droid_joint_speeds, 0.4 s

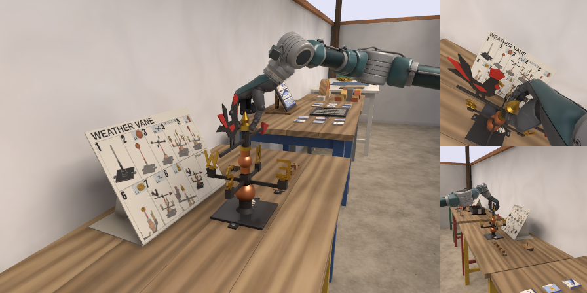R joints 100 21 -87 70 68 -72 67, 719 -9 254, 6 20 -98, 98 -20 2, 20, tips 15 30 124, 24 65 125, 6 64 125, -9 40 63, -21 39 57. Torso joints 609. Base. Camera 572 777 429, 26 -93 -28, -96 -26 -2

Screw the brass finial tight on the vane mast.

[0.10, -0.52, -0.18, -0.45, -0.24, -0.88, 1.46, 0.95, 0.000, 0.000, 0.000, 0.000, 0.000, 0.000, 0.000, 0.000, 0.000, -0.001, 0.000, -0.006, -0.001, 0.000, -0.006, 0.000, 0.000, 0.000, 0.000]
